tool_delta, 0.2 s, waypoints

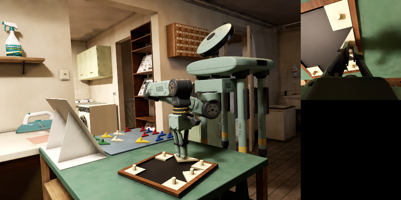R 111 251 750, 0 100 0, 82 0 57, 9. Base. Camera 294, 0 6 100, 100 5 0

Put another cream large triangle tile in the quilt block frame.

R500500508500500501491 B500500500
